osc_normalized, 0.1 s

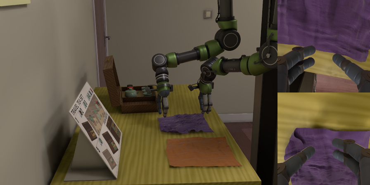R 371 -207 72, 0 0 -100, -11 -99 0, 29, tips 0 -24 145, 12 23 147, -12 23 147. L 175 -177 73, 1 -3 -100, -12 -99 3, 30, tips 0 24 146, 12 -23 146, -12 -23 146. Base. Camera 907 1259 619, -26 -92 -27, -96 28 -3

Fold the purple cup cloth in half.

[0.000, 0.000, 0.000, 0.000, 0.000, 0.000, 0.53, 0.000, 0.000, 0.000, 0.000, 0.000, 0.000, 0.000, 0.000, 0.000, 0.000, 0.000, 0.000, 0.000, 0.000, 0.000, 0.53, 0.000, 0.000, 0.000, 0.000, 0.000, 0.000, 0.000, 0.000, 0.000, 0.000, 0.000, 0.000]
